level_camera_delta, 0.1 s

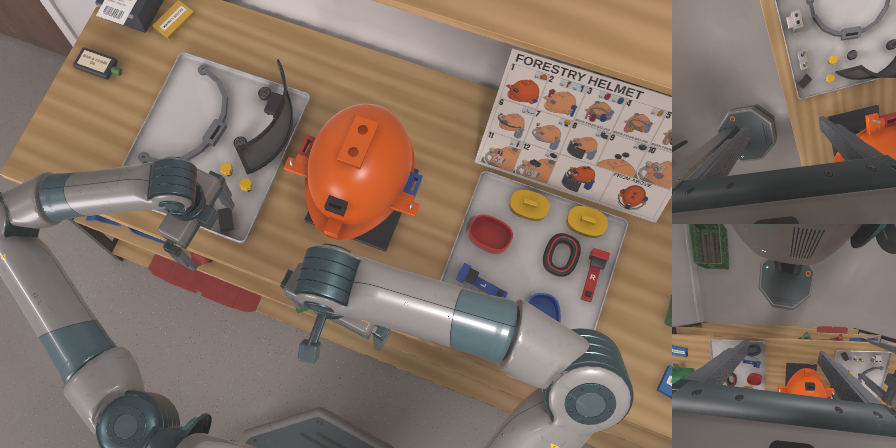R -60 1169 234, 1 100 0, -88 1 48, 128. L -320 1380 447, 1 100 0, 47 0 88, 128. Base. Camera 1657, -5 95 32, 100 6 0

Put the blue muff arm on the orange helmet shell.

R506501501500500500500 L505500501500500501500 B526464521
